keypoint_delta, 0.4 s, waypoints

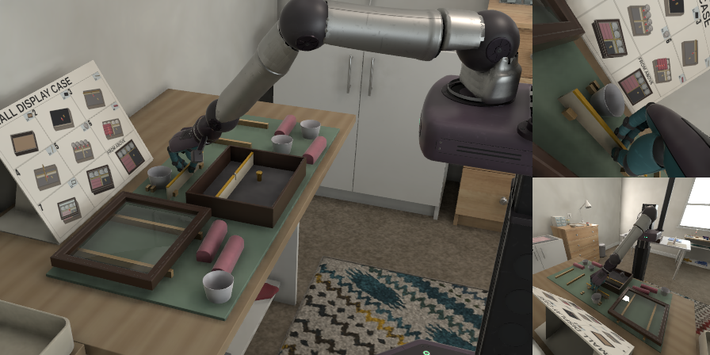R -195 762 1411, 6 92 38, -95 -7 31, 0, tips 15 39 124, 24 53 125, 6 53 125, -10 41 58, -21 40 53. Base. Camera 1599, 0 49 87, 100 0 0

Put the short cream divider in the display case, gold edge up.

R500494499t504528486i496485493m499485491r499502498l500502498 B500500500
